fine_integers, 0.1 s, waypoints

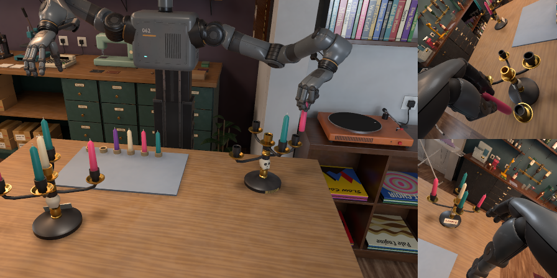R 522 -299 1254, 15 13 -98, 99 -8 14, 96, tips 17 -13 122, 29 106 123, 6 107 125, -18 107 121. L 456 585 1164, 1 -1 -100, -70 72 -1, 9, tips 17 -33 124, 25 -59 124, 6 -57 125, -14 -43 56. Camera 1569 350 1557, -89 -8 -44, -11 99 3
52238,-29904,125433,22774,21291,3128,9600,1686,-1270,12194,2906,10597,12349,560,10701,12461,-1797,10680,12108,45585,58484,116402,-11802,29076,-201,893,1704,-3273,12387,2462,-5940,12447,560,-5692,12514,-1355,-4266,5622

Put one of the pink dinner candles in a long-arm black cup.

52186,-29835,125401,22778,21288,3129,9600,1682,-1267,12195,2905,10593,12350,560,10697,12462,-1797,10676,12109,44981,58446,114812,-11806,29068,-179,0,1828,-4660,11975,2464,-5423,12274,560,-4909,12135,-1322,-4095,5790
